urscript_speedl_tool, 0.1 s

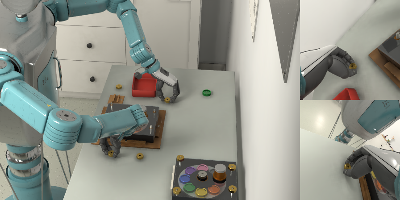R -143 1133 1324, 0 100 1, -74 -1 67, 16, tips 15 31 124, 24 61 125, 6 62 124. L 60 1133 1651, 0 100 1, -99 0 12, 16, tips 15 -31 124, 24 -63 125, 6 -61 125. Base. Camera 1150, 0 57 82, 100 1 0

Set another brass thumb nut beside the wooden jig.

speedl(in_tool([-0.001, 0.000, 0.003, 0.00, 0.00, 0.00]), a=5) # right
rq_move(251) # right
set_thumb([-0.006, -0.061, 0.015]) # right
set_index([0.006, 0.024, 0.010]) # right
set_middle([0.000, 0.019, 0.009]) # right
speedl(in_tool([0.000, 0.000, 0.008, 0.00, 0.00, -0.04]), a=5) # left
rq_move(250) # left
set_thumb([-0.004, 0.032, 0.010]) # left
set_index([0.008, -0.024, 0.009]) # left
set_middle([0.006, -0.014, 0.004]) # left
set_base([0.000, 0.000, 0.00])
